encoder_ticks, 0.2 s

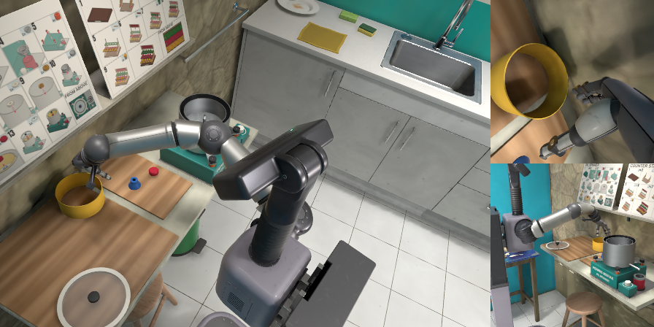R joints 113 6 60 65 -90 -62 36, 627 18 128, -2 -33 -94, 95 30 -13, 81, tips 12 -10 103, 18 89 104, 3 89 105, -10 90 102. Torso joints 754. Base. Camera -54 388 1020, 31 -60 -74, -79 -60 16
3329,2120,2733,2789,1025,1347,2462,81,12,-10,103,18,89,104,3,89,105,-10,90,102,754,0,0,2048

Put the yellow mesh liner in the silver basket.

3256,2006,2740,2631,1034,1357,2428,80,12,-11,103,18,88,104,3,89,104,-10,90,102,754,0,0,2048
